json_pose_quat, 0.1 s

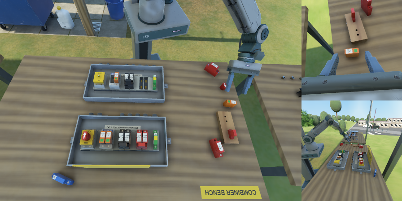R 676 188 82, 64 -31 -70, -44 -90 0, 62. Base. Camera 862 -293 606, -42 18 -89, 31 95 5
{"arm": {"position": [0.676, 0.188, 0.082], "rotation": [0.087, 0.898, -0.211, 0.376], "gripper": 0.062}, "base": [0.000, 0.000, 0.000]}

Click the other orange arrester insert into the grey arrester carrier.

{"arm": {"position": [0.678, 0.190, 0.081], "rotation": [0.087, 0.898, -0.206, 0.378]}}
